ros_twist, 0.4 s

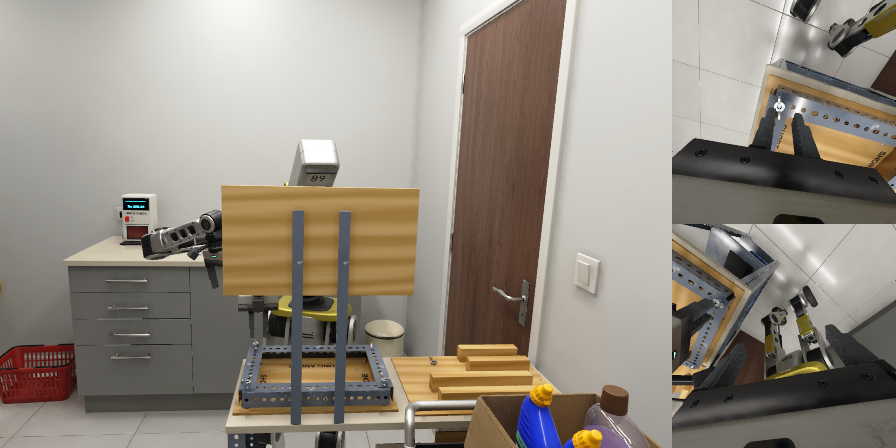R 280 -182 194, -11 16 -98, -39 -92 -11, 110. L 376 -43 99, 0 0 -100, -36 93 0, 24. Base. Camera 1503 411 631, -96 -20 -17, -21 98 3

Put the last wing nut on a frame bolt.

right_twist: {linear: {x: 0.000, y: 0.000, z: 0.000}, angular: {x: 0.00, y: 0.00, z: 0.00}}
right_gripper: {position: 0.110}
left_twist: {linear: {x: -0.046, y: 0.172, z: 0.034}, angular: {x: 0.01, y: 0.02, z: 1.16}}
left_gripper: {position: 0.024}
cmd_vel: {linear: {x: 0.000, y: 0.000}, angular: {z: 0.000}}
